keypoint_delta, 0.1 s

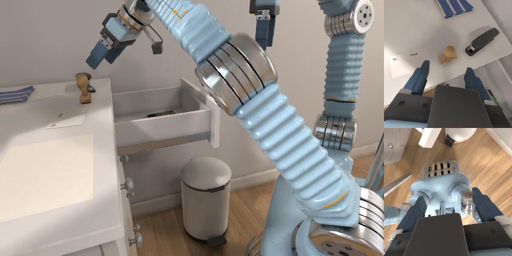R 202 68 683, 0 100 0, 44 0 90, 94. L -243 93 631, -71 69 14, 20 1 98, 72. Camera 365, -1 43 90, 100 2 0

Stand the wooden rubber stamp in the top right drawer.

R500500500 L489514505491490501492491501
